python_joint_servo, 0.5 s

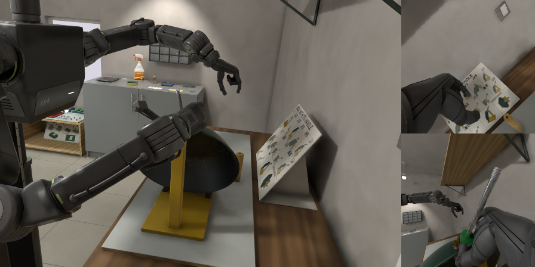R joints 30 30 -23 105 108 -56 -3, 472 -28 326, -33 85 -42, 70 52 50, 23, tips 14 14 91, 13 64 92, 5 36 60, -9 34 53, -18 34 47. L joints 125 68 -124 112 62 -46 52, 573 300 344, 26 -2 -97, -96 8 -26, 20, tips 13 -17 105, 13 -62 105, 5 -37 62, -8 -33 55, -18 -33 50. Torso joints 784. Base. Camera 602 -727 538, -11 94 -33, 99 15 8
right.servo_j([0.530, 0.518, -0.405, 1.839, 1.880, -0.980, -0.059])
right.gripper.move(0.023)
right.move_thumb(0.014, 0.014, 0.091)
right.move_index(0.013, 0.064, 0.092)
right.move_middle(0.005, 0.036, 0.060)
right.move_ring(-0.009, 0.034, 0.053)
right.move_little(-0.018, 0.034, 0.047)
left.servo_j([2.189, 1.195, -2.158, 1.957, 1.090, -0.797, 0.915])
left.gripper.move(0.020)
left.move_thumb(0.013, -0.017, 0.105)
left.move_index(0.013, -0.062, 0.105)
left.move_middle(0.005, -0.037, 0.062)
left.move_ring(-0.008, -0.033, 0.055)
left.move_little(-0.018, -0.033, 0.050)
torso.move(0.784)
base.move(0.000, 0.000, 0.000)

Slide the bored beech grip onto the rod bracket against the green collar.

right.move_thumb(0.013, 0.015, 0.091)
right.move_index(0.013, 0.065, 0.092)
right.move_middle(0.005, 0.037, 0.062)
right.move_ring(-0.009, 0.033, 0.056)
right.move_little(-0.018, 0.033, 0.050)
left.gripper.move(0.040)
left.move_thumb(0.012, -0.001, 0.106)
left.move_index(0.015, -0.076, 0.107)
left.move_middle(0.004, -0.046, 0.090)
left.move_ring(-0.008, -0.034, 0.055)
left.move_little(-0.018, -0.033, 0.051)
